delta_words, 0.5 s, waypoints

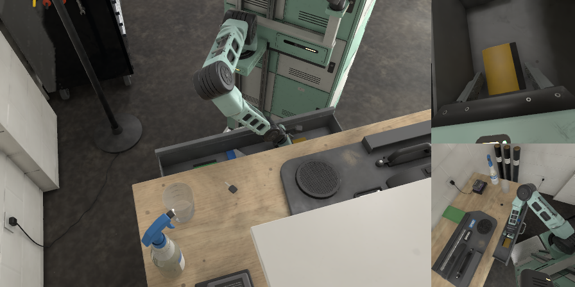R 279 1303 834, 58 80 16, 26 0 -97, 85. Camera 2066, -3 84 55, 100 4 0

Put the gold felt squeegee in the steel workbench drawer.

R up 37 away 1 tipaway 0 open 1
